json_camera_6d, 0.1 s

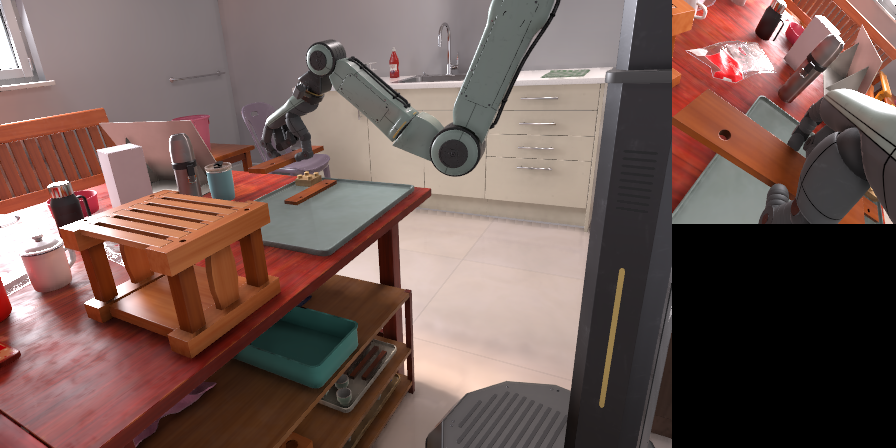R -114 -153 1137, 9 93 37, -85 -12 52, 28, tips 22 24 129, 22 88 131, 8 54 76, -13 51 67. Base. Camera 469, -9 -93 -36
{"arm": {"position": [-0.114, -0.153, 1.137], "rotation": [-0.522, 0.359, -0.773, -0.848, -0.120, 0.517], "gripper": 0.028, "thumb": [0.022, 0.024, 0.129], "index": [0.022, 0.088, 0.131], "middle": [0.008, 0.054, 0.076], "ring": [-0.013, 0.051, 0.067]}, "base": [0.000, 0.000, 0.000]}

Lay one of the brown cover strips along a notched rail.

{"arm": {"position": [-0.130, -0.149, 1.087], "rotation": [-0.520, 0.356, -0.776, -0.849, -0.115, 0.517], "gripper": 0.013, "thumb": [0.022, 0.030, 0.128], "index": [0.023, 0.083, 0.129], "middle": [0.008, 0.054, 0.075], "ring": [-0.013, 0.051, 0.067]}, "base": [0.000, 0.000, 0.000]}
